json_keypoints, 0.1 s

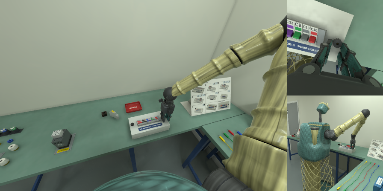R 529 -322 86, -1 -1 -100, -2 -100 1, 28. Base. Camera 132 -26 675, 75 -23 -62, -30 -96 0
{"arm": {"points": [529.4, -321.0, 206.0, 529.3, -297.8, 85.9, 528.2, -345.5, 86.1]}, "base": [0.0, 0.0, 0.000]}

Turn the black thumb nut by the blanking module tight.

{"arm": {"points": [546.7, -325.8, 206.4, 546.3, -302.4, 86.3, 545.1, -350.0, 86.4]}}
